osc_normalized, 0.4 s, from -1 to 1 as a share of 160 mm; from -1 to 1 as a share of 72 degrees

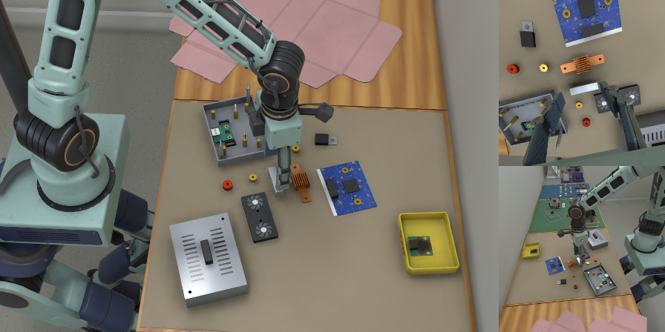R 416 53 65, 0 1 -100, 31 -95 -1, 71. Base. Camera 417 -712 1176, -4 56 -82, 100 6 -1

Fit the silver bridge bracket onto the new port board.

[0.007, -0.011, -0.007, 0.000, 0.000, 0.000, -0.03, 0.000, 0.000, 0.000]
